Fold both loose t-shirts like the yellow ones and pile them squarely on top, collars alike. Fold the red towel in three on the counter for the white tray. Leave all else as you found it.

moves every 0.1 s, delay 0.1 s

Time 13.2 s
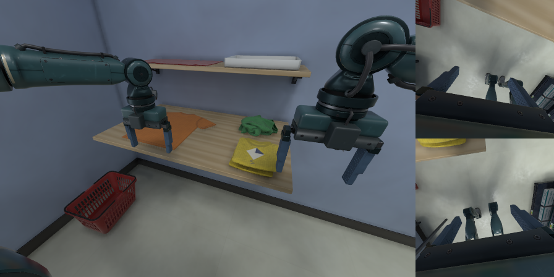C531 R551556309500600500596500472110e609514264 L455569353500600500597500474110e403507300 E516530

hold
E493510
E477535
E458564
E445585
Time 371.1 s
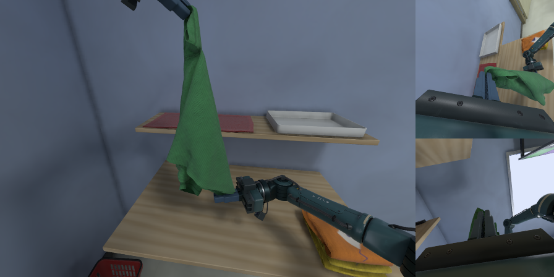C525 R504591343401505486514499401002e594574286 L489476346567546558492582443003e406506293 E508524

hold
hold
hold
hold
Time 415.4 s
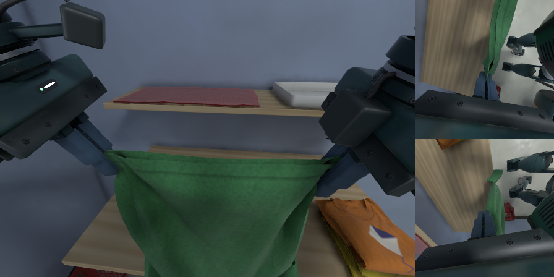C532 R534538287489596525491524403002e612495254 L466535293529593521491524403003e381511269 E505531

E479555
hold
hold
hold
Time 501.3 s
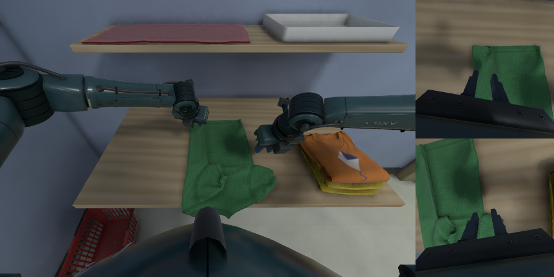C546 R544600337490593534599506512028e615529286 L486601371506584553598506479028e420534308 E500545

R503501532505497498500e493500508 L501496472498502498500
R502501535505497499500e490499510 L503496471498502498500
R503502536505497499500e490501510 L504496470499502498500
R503502536506497499500e491502509 L504497470499503499500
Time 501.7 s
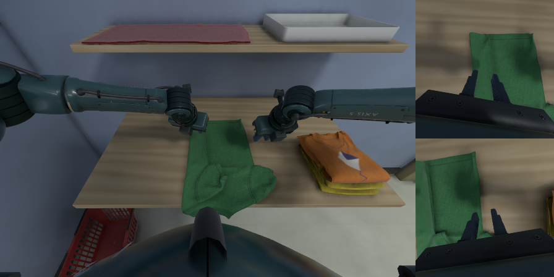C546 R545600351490591540599503516028e611529290 L487599359510585552597503476031e414532306 E500545

R502503535506497499500 L505497470499503499500
R501503533505498499500 L505497472498503499500e497496498
R501503531504498499500 L506498473498503499500e497494498
R501503528503499500500 L507499474499503499500
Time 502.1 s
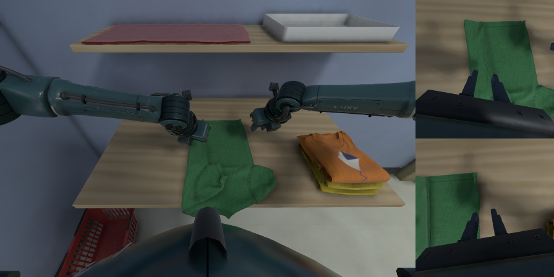C546 R546601366490588546598500520028e607530294 L490597347514585550596501472031e411531304 E500545

R500503525503499500500 L508500476499503499500
R498503523503500500500 L512500479499503499500
R497505521 L516501479499503499500
R495506520502500501500 L521502479499504499500
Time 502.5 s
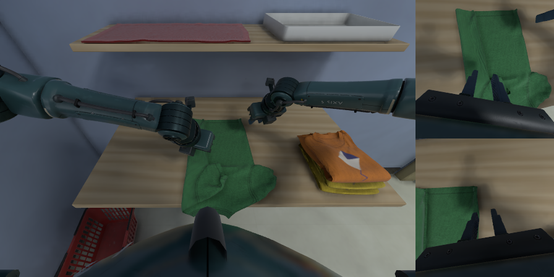C546 R546602377490586550598499521028e602532298 L494597337518586548595499468031e411530304 E500545

R493505520 L525503480499504499500
R492506518502500500500 L529504480500504499500
R491507517502500500500 L531504482500504499500e528503509
R491507515 L532504483500504499500e531502508
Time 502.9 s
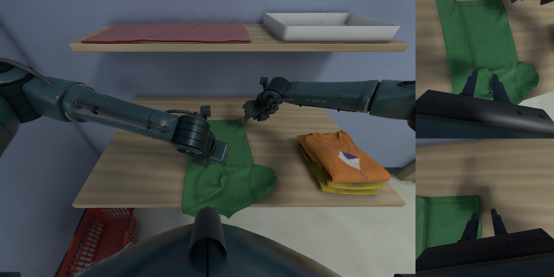C546 R543605385489585552598499521028e596535302 L505598328522586547592498462031e419532308 E500545

R491506513501500500500 L532505485499503500500e532503507
R493505510 L531505488499502500500e533505505
R494505508 L531504490
R495504507 L530505492500501499500
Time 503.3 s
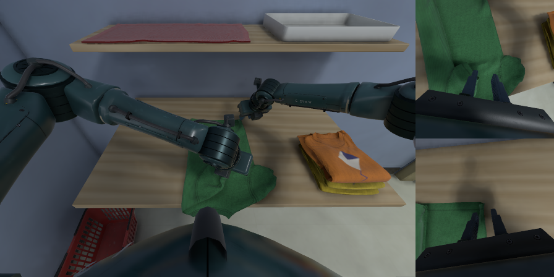C546 R539607390489584552598499521028e590538305 L519600322523586545591497459031e433533311 E500545

R496503506 L529506493
R497503505 L528507493
R497503504 L529507494
R497503504 L530508495e532505498
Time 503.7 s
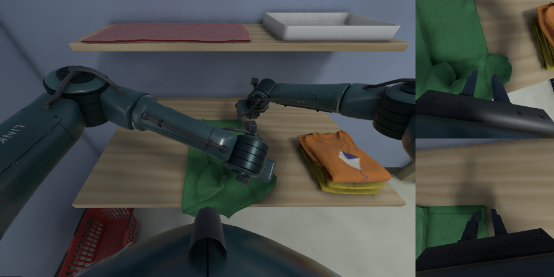C546 R537609393489584553598499521028e586540307 L532602319524586545591496458031e446537311 E500545

R498503503 L530509495
R498502502 L527508496
R499502502 L524508498
R499501501 L518505500
